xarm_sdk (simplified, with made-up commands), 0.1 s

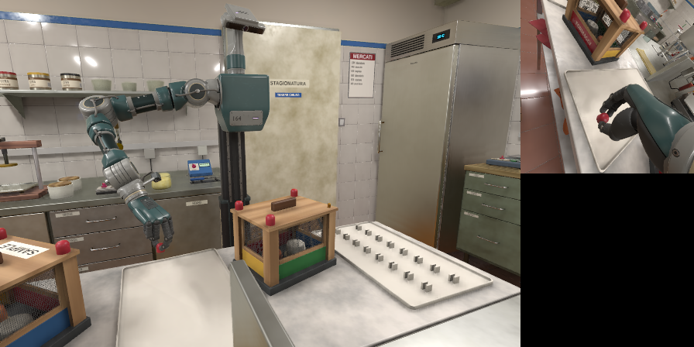R 400 -331 71, 1 0 -100, 71 71 0, 15, tips 15 31 124, 24 60 126, 6 61 125, -10 41 57, -21 41 52. Base. Camera 1166 -285 406, -93 31 -19, 32 95 -2
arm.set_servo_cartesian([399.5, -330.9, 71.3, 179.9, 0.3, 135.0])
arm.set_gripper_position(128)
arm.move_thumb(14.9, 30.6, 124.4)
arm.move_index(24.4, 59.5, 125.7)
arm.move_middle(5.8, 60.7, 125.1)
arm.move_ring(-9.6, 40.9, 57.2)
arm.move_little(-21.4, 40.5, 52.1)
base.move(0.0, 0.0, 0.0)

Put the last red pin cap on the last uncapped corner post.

arm.set_servo_cartesian([399.2, -330.9, 71.7, 179.9, 0.3, 135.0])
arm.set_gripper_position(1)
arm.move_thumb(16.3, 43.0, 120.9)
arm.move_index(23.1, 53.0, 123.6)
arm.move_middle(5.6, 56.2, 123.3)
arm.move_ring(-10.2, 41.4, 56.5)
arm.move_little(-21.1, 40.6, 51.7)
